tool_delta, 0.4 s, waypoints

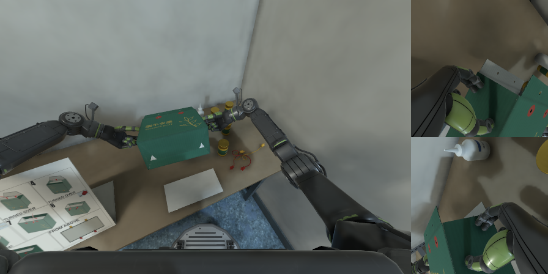R -15 447 467, -96 -2 -27, -13 90 41, 56, tips 14 11 125, 24 82 126, 6 81 125, -10 40 64, -21 39 58. L -277 448 389, 99 6 11, 8 -99 -13, 58, tips 14 -10 124, 24 -84 125, 6 -83 126, -10 -40 66, -22 -39 59. Base. Head 0 50. Camera 1392, 0 77 64, 100 0 0

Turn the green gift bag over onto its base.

R495512504500483472501t501500500i500500500m500503500r500500501l500500501 L494490505510481526500t501501500i500502500m500500500r500501499l500500500 B500500500 E500500
